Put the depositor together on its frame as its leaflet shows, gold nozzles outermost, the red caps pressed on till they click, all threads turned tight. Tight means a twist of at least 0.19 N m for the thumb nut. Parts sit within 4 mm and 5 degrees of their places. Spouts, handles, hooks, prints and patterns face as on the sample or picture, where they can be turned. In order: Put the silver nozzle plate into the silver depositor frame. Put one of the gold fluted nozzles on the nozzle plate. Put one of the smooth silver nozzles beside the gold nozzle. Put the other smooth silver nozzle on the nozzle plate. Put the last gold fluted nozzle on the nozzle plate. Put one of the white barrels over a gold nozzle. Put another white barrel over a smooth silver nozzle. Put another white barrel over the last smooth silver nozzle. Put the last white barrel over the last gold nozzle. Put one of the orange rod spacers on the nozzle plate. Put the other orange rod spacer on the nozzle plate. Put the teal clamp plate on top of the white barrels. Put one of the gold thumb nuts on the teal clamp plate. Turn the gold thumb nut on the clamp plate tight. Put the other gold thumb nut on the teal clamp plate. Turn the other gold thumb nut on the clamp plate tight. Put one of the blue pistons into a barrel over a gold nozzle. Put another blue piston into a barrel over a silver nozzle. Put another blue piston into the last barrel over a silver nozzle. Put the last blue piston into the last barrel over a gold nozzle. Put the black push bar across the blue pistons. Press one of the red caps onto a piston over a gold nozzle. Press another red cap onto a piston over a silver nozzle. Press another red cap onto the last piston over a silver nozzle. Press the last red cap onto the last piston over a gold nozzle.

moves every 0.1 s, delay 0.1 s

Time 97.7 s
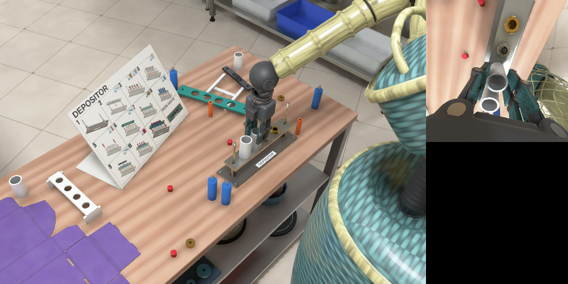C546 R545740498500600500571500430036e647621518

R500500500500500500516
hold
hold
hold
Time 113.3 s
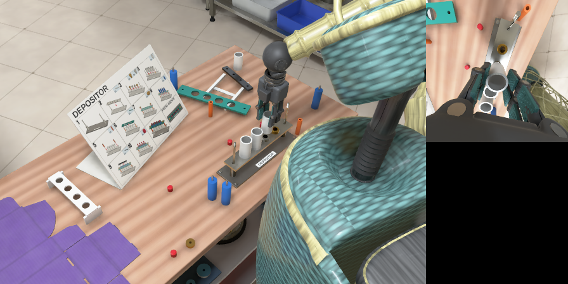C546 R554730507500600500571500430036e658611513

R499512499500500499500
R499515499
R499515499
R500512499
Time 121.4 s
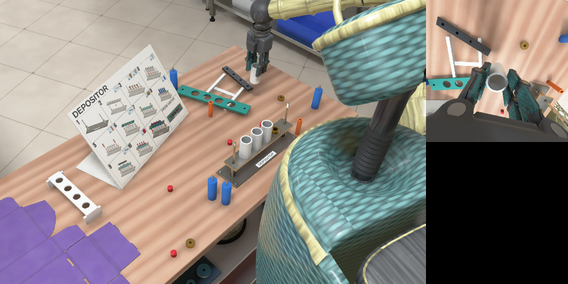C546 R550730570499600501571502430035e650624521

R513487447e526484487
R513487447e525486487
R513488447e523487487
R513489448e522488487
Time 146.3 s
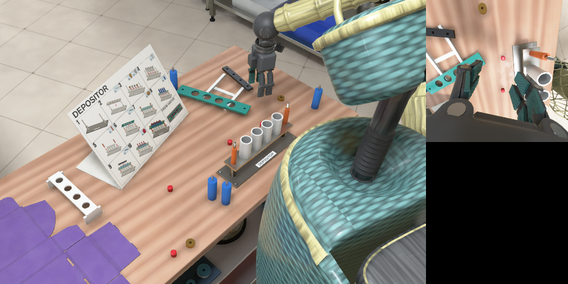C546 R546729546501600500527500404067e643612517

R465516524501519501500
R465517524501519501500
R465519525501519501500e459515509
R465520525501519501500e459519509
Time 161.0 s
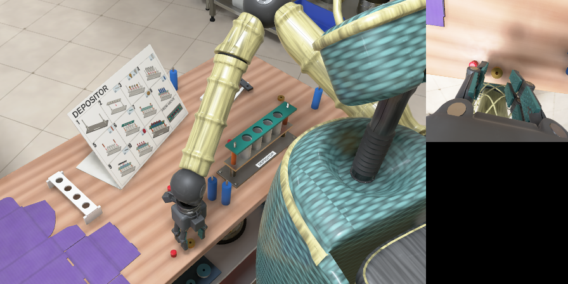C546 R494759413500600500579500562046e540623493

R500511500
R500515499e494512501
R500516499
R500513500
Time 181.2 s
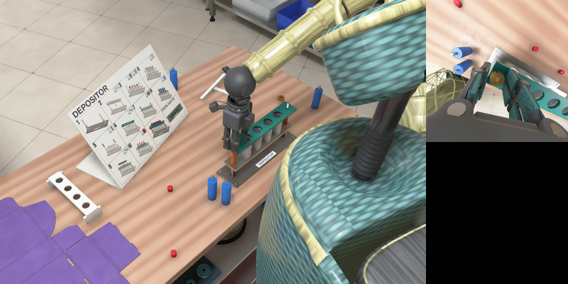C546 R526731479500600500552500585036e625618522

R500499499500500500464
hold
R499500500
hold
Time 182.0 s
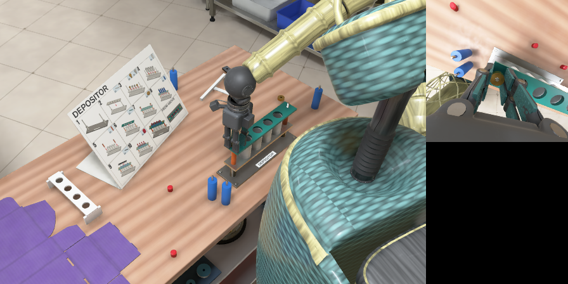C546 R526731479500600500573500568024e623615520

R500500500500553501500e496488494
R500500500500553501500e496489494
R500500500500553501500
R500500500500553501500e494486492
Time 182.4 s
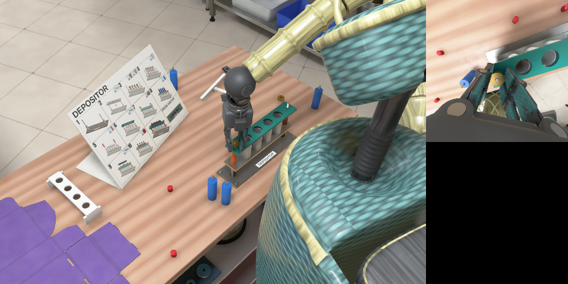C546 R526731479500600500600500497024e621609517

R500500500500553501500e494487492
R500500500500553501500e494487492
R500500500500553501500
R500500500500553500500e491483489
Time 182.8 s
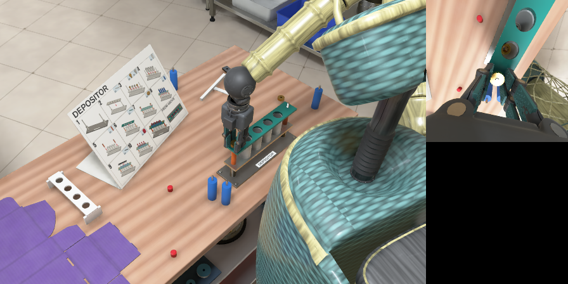C546 R526731479500600500567500426024e618603514

R500500499500552500500e490483489
R500500499500552500500e489482487
R500500499500553500500e488481486
R500500499500553500500
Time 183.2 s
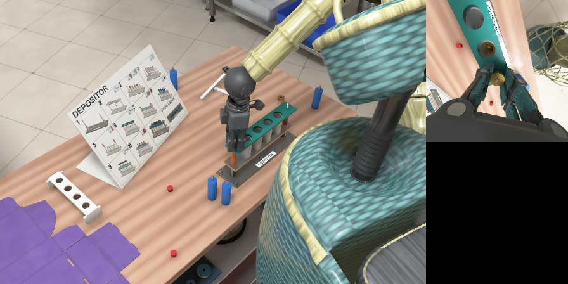C546 R526731479500600500494500400024e613595508

R500500499500555500500e485478482
R500500499500555500500
R500500499500556501500e483477478
R500500498500555501500
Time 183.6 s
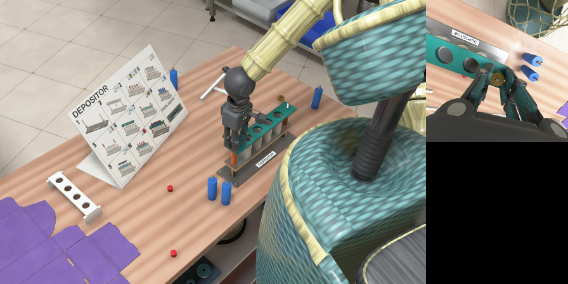C546 R526731479500600500423500436024e606585500

R500500498500555501500e478475473
R500500498500555500500
R500500498500556500500e473476467
R500500498500556500500
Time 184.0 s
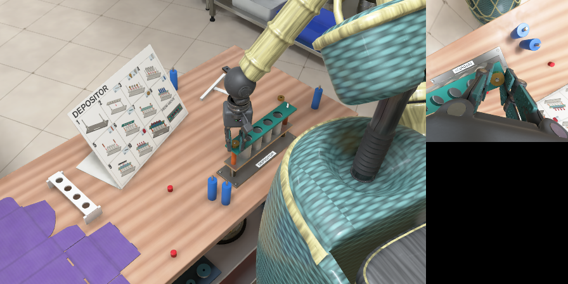C546 R526731479500600500401500514024e595575487

R499500498500555500500e471480463
R499499498500555500500
R499499498500555500500e471484464
R499499498500556500500
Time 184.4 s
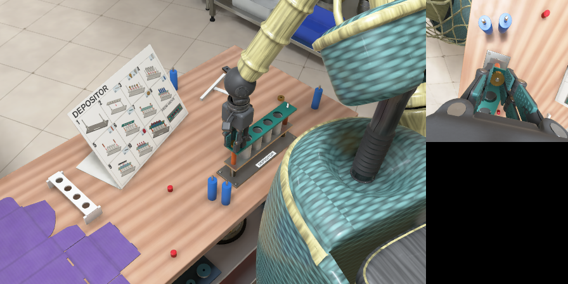C546 R526731479500600500445500583024e583567472

R499499498500555500500e474490467
R499499498500543500500
R499499499500521500500
hold
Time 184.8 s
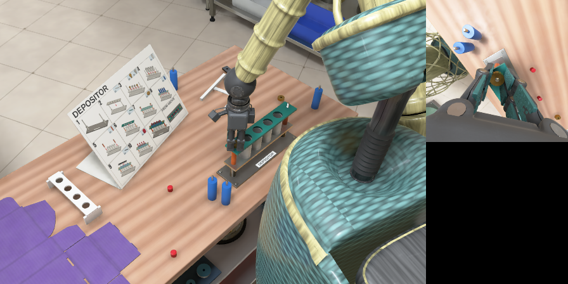C546 R526732479500600500511500599024e575564462

hold
R499499499500499500511
hold
hold
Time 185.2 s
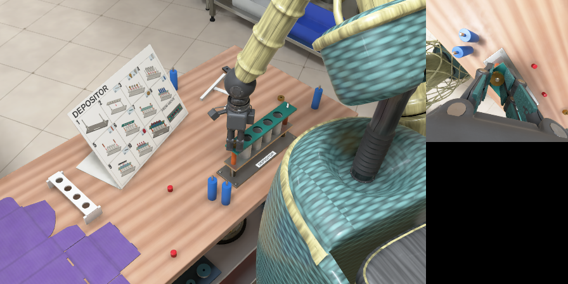C546 R526732479500600500512500599035e575564462

hold
R500500500500496500500
R500500499500477500500e510503514
R500500499500456500500
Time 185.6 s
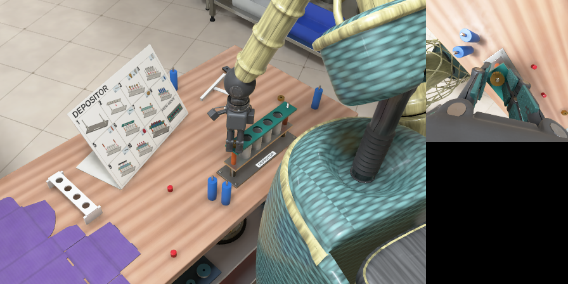C546 R526731479500600500505500600035e577565464

R500501500500447500500e525510532
R501501501500445500500
R500500500500445500500e530515536
R499500500500445500500e529518537
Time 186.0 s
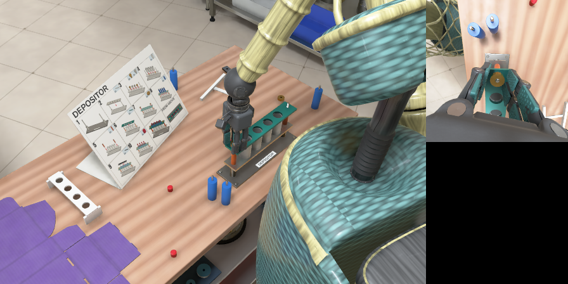C546 R526731479500600500432500574035e588570478

R500500500501444500500e529521537
R500500500501445500500
R500500500500445499500e526525534
R499500500500445499500e526527533
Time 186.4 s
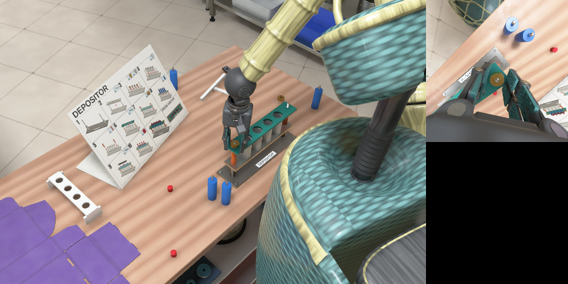C546 R526731479500600500400500499035e601579494

R500501500500445500500e523526529
R501501500500445500500e520525525
R500500499500445499500e518524522
R499500499500445499500e516523520
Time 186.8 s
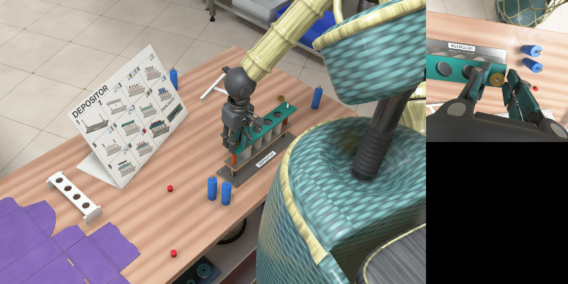C546 R526731479500600500434500425035e610591505

R499500500500446500500e514521517
R500500500500447500500e513519515
R500500499501448500500e511519514
R500500499501447500500
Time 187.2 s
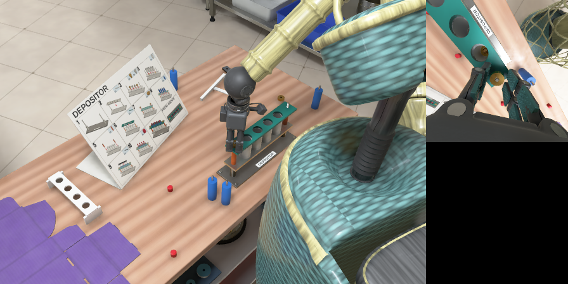C546 R526731479500600500509500400035e616599512

R500500500500447499500e510517511
R500500500500447499500
R500500500500448500500e509517510
R499500499500448500500
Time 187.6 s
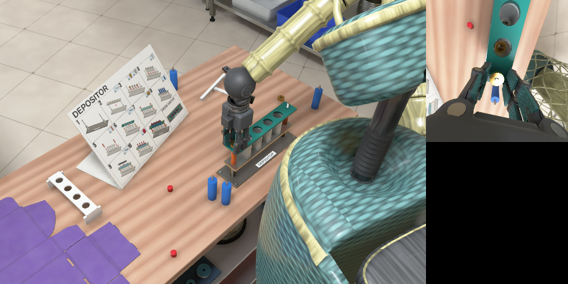C546 R526731479500600500577500437035e620606516

R500501500500447499500e506516509
R500500500500447500500
R500500500500448500500e507514507
R500500499501448500500e505514507
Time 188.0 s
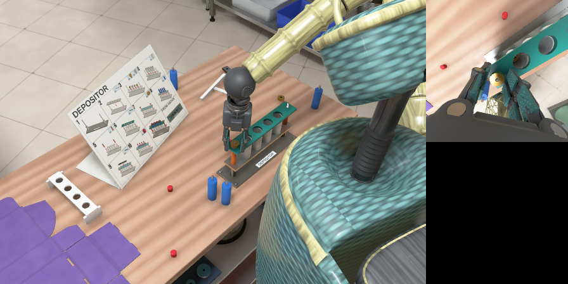C546 R526731479500600500599500511035e623613519

R500500500501450500500
R499500500500450499500e504511505
R499500500500455499500
R500500500500473500500
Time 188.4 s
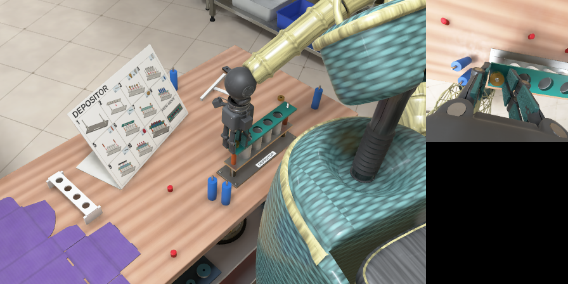C546 R526731479500600500565500576035e624617521

R500500499500491500500
hold
R500500500500500500464
R500500500
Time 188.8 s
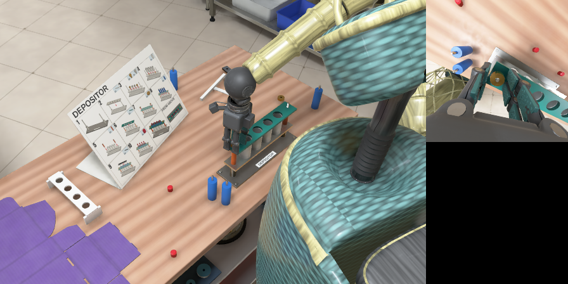C546 R526731479500600500552500585035e624617521

hold
hold
R500500499500505500500e501502501
R500500499500523500500e499499500
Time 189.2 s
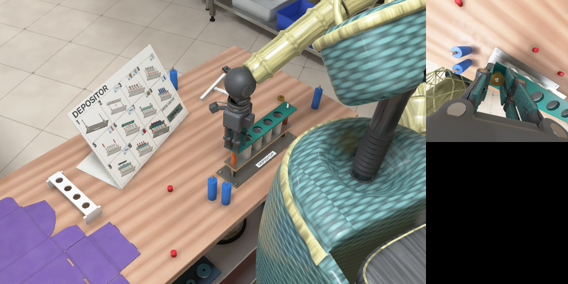C546 R526731479500600500553500585024e625618522

R500500499500541500500
R500500499500550501500e496488495
R500500499500551501500
R500500499500551501500e496489494
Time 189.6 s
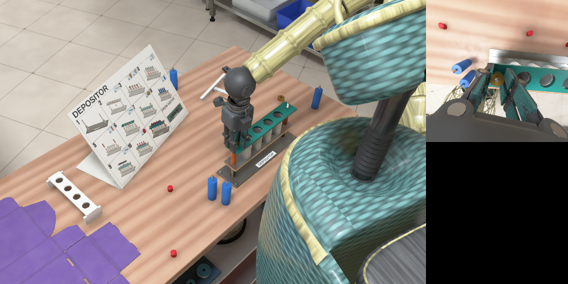C546 R526731479500600500592500540024e622613520

R500500499500552501500
R500500499500552501500e496488494
R500500499500553501500
R500500499500553501500e495486493
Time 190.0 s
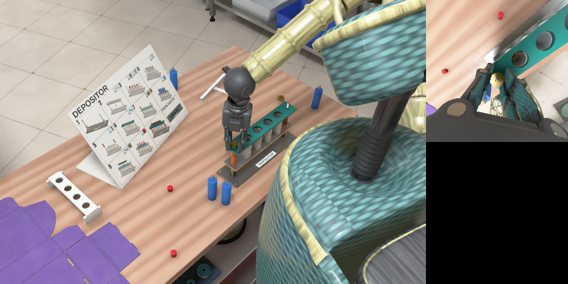C546 R526732479501600500593500463024e620608517

R500500499500553501500
R500500499500553501500e493484490
R500500499500553501500
R500500499500553501500e492483489
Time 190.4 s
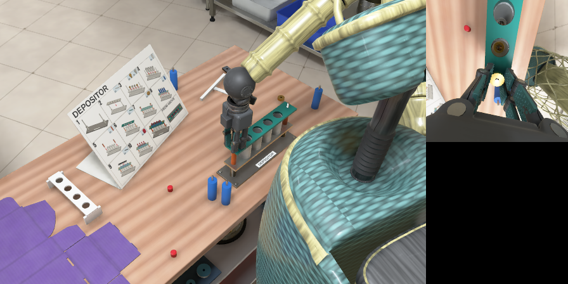C546 R526732479500600500539500408024e616601512

R500500499500553501500e490483488
R500500499500553501500e489481486
R500499499500552500500e487480484
R500499499500552500500e486480483
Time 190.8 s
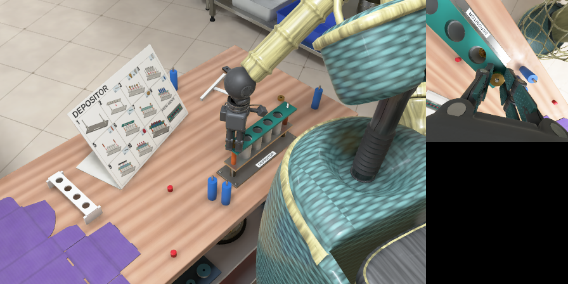C546 R526732479500600500461500408024e611593507

R500499499500554500500
R500499499500555500500e482477477
R500499499500555501500e482477476
R500499499500556501500
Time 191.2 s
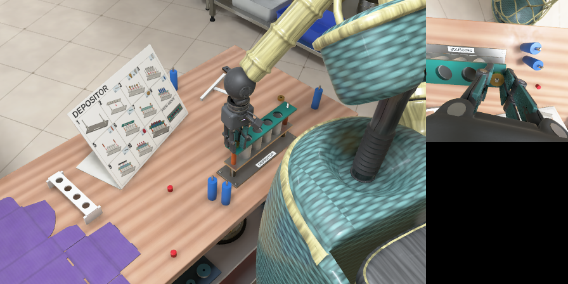C546 R526732479500600500406500465024e604583498

R500499499500556500500e475475469
R500499499500555500500e475477468
R500499499500555500500e473478465
R500499499500556500500e471479463
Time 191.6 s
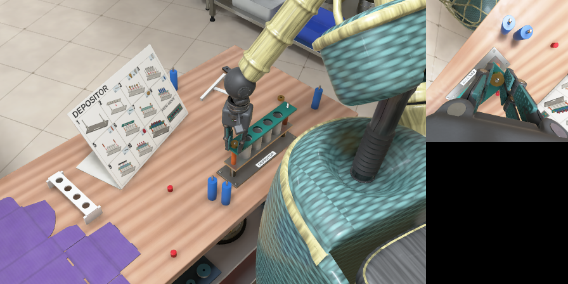C546 R526732479500600499411500546024e592573484

R500499498500555500500e471482463
R500499498500554500500e472484464
R500499498500549500500
R500499498500544500500
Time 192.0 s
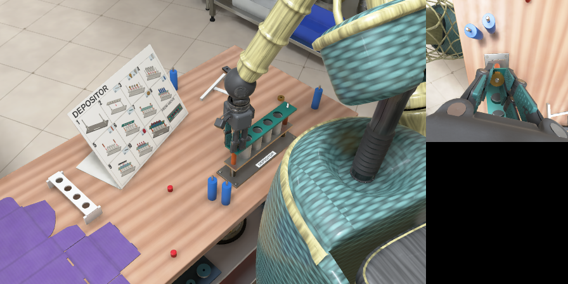C546 R526732479500600499473500596024e580566469

R500499499500534500500
R499499499500517500500
hold
hold
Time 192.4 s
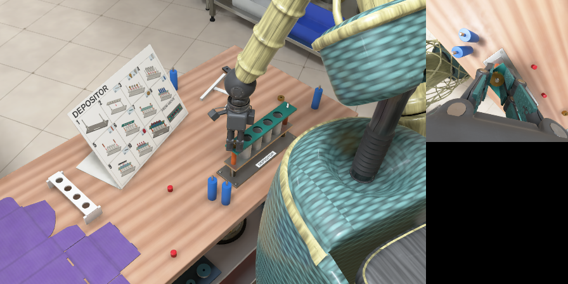C546 R526732479500600500513500599024e575565463

hold
hold
R499499499500499500512
hold
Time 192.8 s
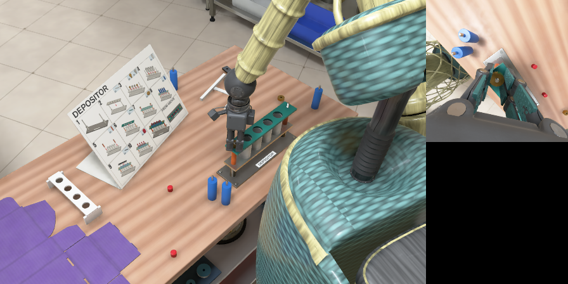C546 R526732479500600500512500599024e575565463

hold
R500499499
R501500499500489500500
R501500500500468500500
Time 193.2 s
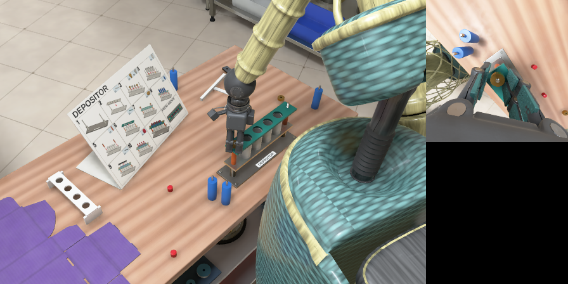C546 R526732479500600500506500600036e576565464

R500500500500451500500
R500500500500445500500e524511531
R500500500501444499500e527514535
R500500500501445499500
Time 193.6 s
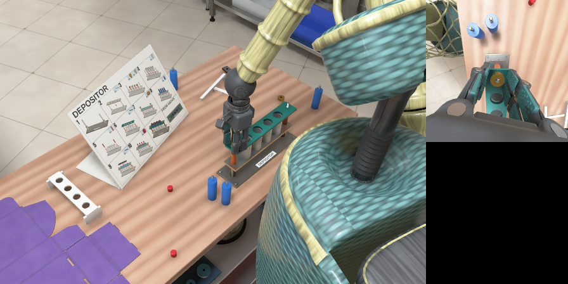C546 R526732479500600500433500575036e586569476

R500500500500445500500e529519537
R500501500500445500500e530523538
R500501501500445500500
R500500500500446499500e525525532
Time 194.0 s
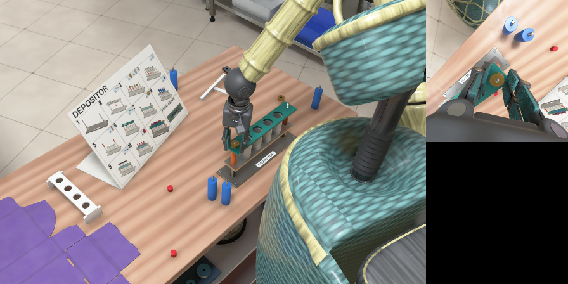C546 R526732479500600500400500501036e599578492

R499499499500445499500
R499500500500444500500e521525527
R500501500500444500500e520526525
R501501500500445500500e518524521
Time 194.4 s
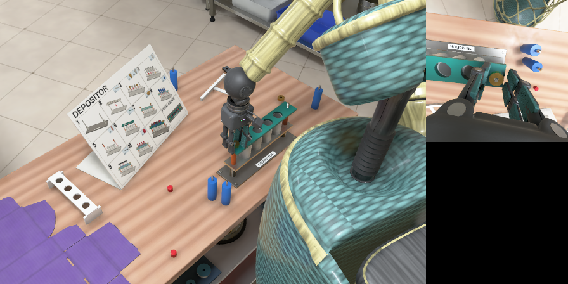C546 R526732479500600500432500426036e609589504

R500500499501445500500e515523519
R499500499501446500500
R500500500500448499500e511520514
R500500500500448499500e512521514
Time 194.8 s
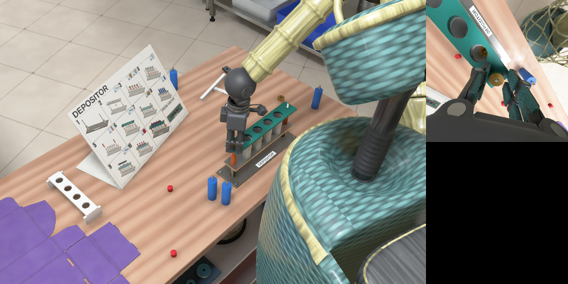C546 R526732479500600500507500400036e615598511

R500500500500447500500
R500500500500447500500e509517511
R499500499501448499500e508517511
R500501500501448499500
